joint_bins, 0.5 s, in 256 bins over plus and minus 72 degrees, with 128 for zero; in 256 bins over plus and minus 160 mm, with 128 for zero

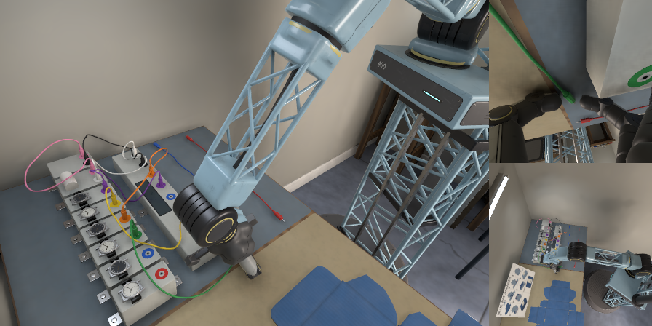R joints -32 71 -7 81 1 57 101, 614 251 10, -38 -32 -87, 31 -93 20, 27, tips 0 -26 157, 30 124 157, 0 24 160, -30 123 158. Torso joints 693. Base. Camera 756 662 612, -22 -76 -61, -97 21 9

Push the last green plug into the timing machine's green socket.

128 128 128 128 128 128 128 45 128 129 128 128 128 128 128 126 128 128 128 128 128 128 128 128
